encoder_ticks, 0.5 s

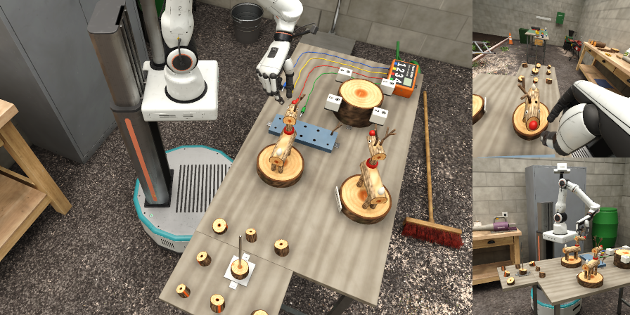R joints -8 1 129 -67 90 144, 438 -126 1075, 29 -29 -91, -71 -71 0, 9, tips 21 44 177, 22 89 178, 9 62 105, -14 57 94, -31 56 85. Torso joints 595. Base. Camera 244 -1112 2026, 1 60 -80, 100 -2 0
1953,2063,3512,1290,3073,3692,9,21,44,177,22,89,178,9,62,105,-14,57,94,-31,56,85,595,0,0,2048

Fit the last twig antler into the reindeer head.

1959,2083,3510,1284,3052,3708,9,21,44,177,22,88,178,9,62,105,-14,57,94,-30,56,85,595,0,0,2048
